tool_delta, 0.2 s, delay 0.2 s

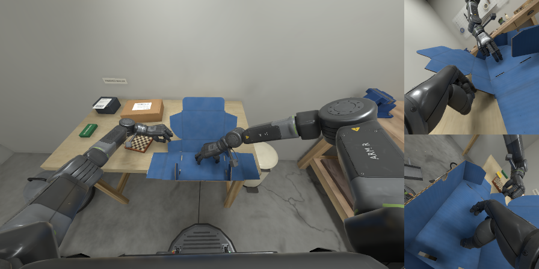R 33 603 357, 0 100 9, -100 0 1, 75, tips 15 4 125, 24 94 126, 6 94 125, -10 41 64, -22 39 59. L -174 577 467, 53 85 4, -84 53 -6, 0, tips 21 -44 80, 17 -48 124, 6 -44 74, -10 -40 66, -22 -39 59. Base. Head -1 48. Camera 1481, 0 74 67, 100 0 0

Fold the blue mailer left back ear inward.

R502496509500500500503t501497500i500499500m500500500r500500499l500500500 L555489498513491488500t500500500i499499500m500500500r500499500l500500500 B500500500
